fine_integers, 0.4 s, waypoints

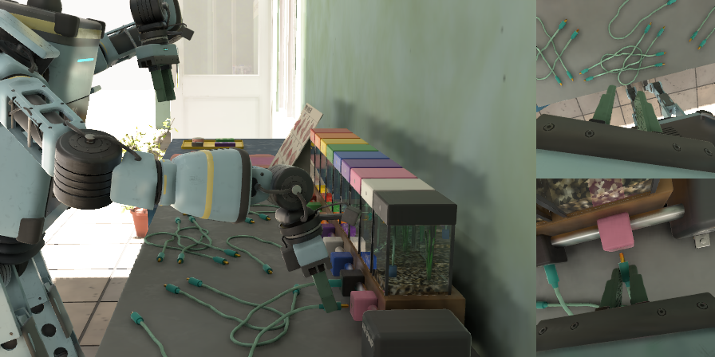R 589 -447 877, 35 0 -94, 0 -100 0, 12. L 278 144 1173, 19 -9 -98, -45 -89 0, 30. Base. Camera 419 -1527 1294, 6 98 -19, 100 -6 1
58895,-44657,87743,-30884,-21,-5539,1209,27847,14408,117332,29943,-7116,3243,2999,0,0,0

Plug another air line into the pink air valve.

60116,-44713,87789,-30972,-48,-5549,8,27822,14429,117351,29943,-7117,3245,2999,22,-3,3
